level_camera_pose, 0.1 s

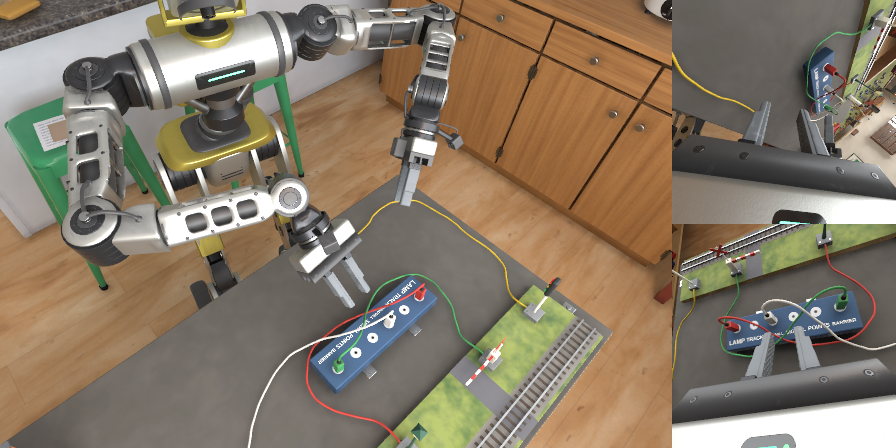R 53 678 397, 54 72 -42, -70 11 -71, 28. L 155 668 612, -20 76 -62, 8 -62 -78, 37. Base. Camera 780, 2 78 63, 100 -3 0
R513670349554572458430511429028 L539667403480576438508438422037 B500500500

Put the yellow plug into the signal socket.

R502665346558571460428521434028 L534669403474577442521445419037
